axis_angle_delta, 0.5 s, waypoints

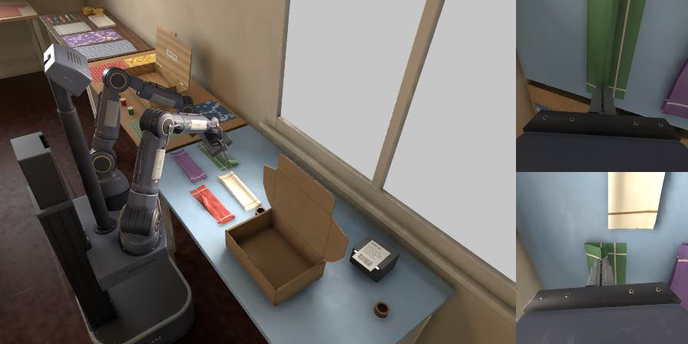R 548 16 42, 36 0 -93, -93 -1 -36, 2. L 545 204 43, 36 0 -93, -93 -1 -36, 2. Base. Camera -148 -1155 1070, 47 62 -63, 81 -58 3

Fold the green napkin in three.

right position: -2.4 0.0 -1.4; rotation: 0.00 -1.00 0.01 4.9; gripper: 0.3
left position: -2.4 0.0 -1.6; rotation: 0.10 -1.00 -0.01 4.8; gripper: 0.3
base: 0.0 0.0 0.0
